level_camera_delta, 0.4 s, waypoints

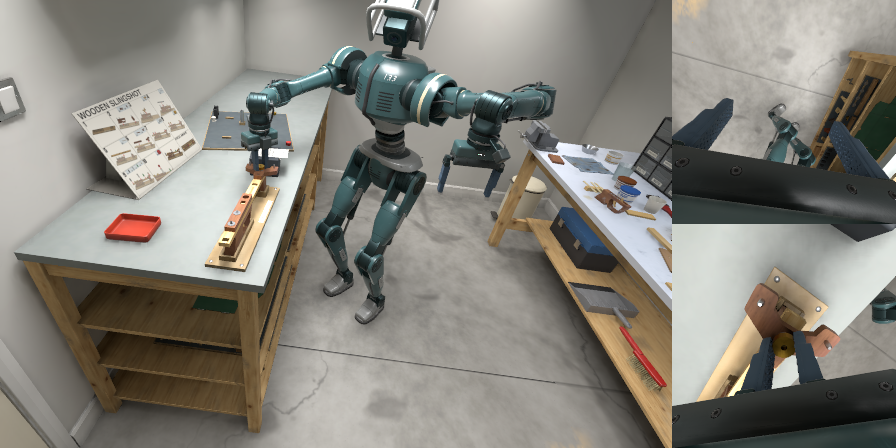R -196 569 1087, 0 100 0, 74 0 68, 23. L 372 422 783, 1 100 0, -100 1 4, 110. Base. Camera 690, 6 58 81, 99 -10 0

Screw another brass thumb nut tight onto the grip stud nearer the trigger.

R500499500500499500512 L500500500 B500500500
